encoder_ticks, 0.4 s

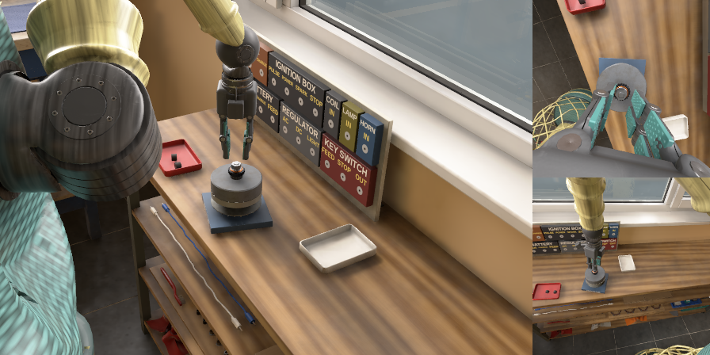R joints 126 -12 -26 114 64 -32 115, 652 -357 179, 1 1 -100, -3 -100 -1, 29. Torso joints 770. Base. Camera -564 -397 898, 84 -2 -55, -1 -100 2
3479,1915,1752,3345,2775,1687,3355,29,770,0,0,2048

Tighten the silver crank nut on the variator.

3570,1910,1763,3396,2681,1677,3423,60,769,0,0,2048
